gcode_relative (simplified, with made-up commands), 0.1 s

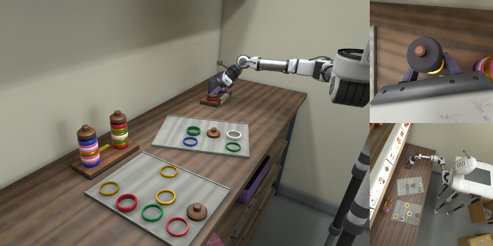R 845 -263 62, 58 28 -77, 42 -91 -1, 59. Base. Camera 241 943 588, 48 -74 -47, -83 -55 3

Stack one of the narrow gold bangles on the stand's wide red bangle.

G91 G1 X-0.1 Y0.9 Z-1.5 A0.0 B0.0 C0.0 S53.1
